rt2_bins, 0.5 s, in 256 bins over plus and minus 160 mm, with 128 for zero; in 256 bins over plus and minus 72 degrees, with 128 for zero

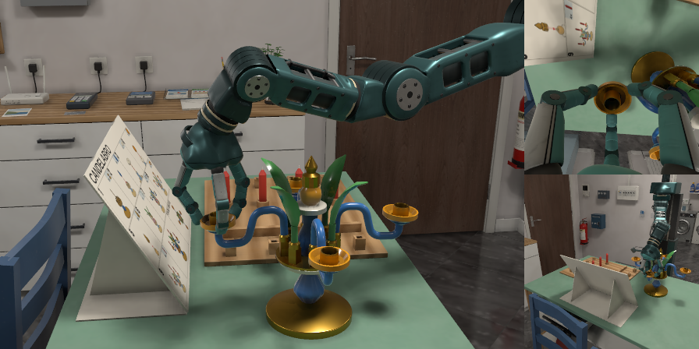R 687 197 191, -4 2 -100, -94 33 4, 50, tips 0 -31 152, 30 18 152, -29 17 152. Base. Camera 675 1095 571, -7 -94 -32, -100 7 -1

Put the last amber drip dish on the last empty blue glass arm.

0 128 128 128 128 128 128 153 128 116 130 142 135 131 114 135 132 128 128 128
